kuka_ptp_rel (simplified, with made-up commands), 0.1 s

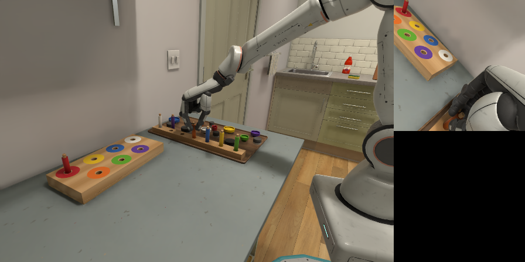R joints 26 9 113 32 33 -68, 617 -176 933, 3 1 -100, 100 5 3, 4, tips 21 55 177, 34 79 178, 8 81 178, -14 57 89, -30 57 80. Torso joints 441. Base. Camera 405 593 1248, 24 -89 -39, -96 -27 3

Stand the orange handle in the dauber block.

PTP_REL {A1 -0.15, A2 -0.61, A3 -0.62, A4 -1.69, A5 1.04, A6 1.44}
GRIP(0.0)
SET_ring({ring_x 0.0, ring_y 1.1, ring_z -1.2})
SET_little({little_x 0.4, little_y 0.8, little_z -1.4})
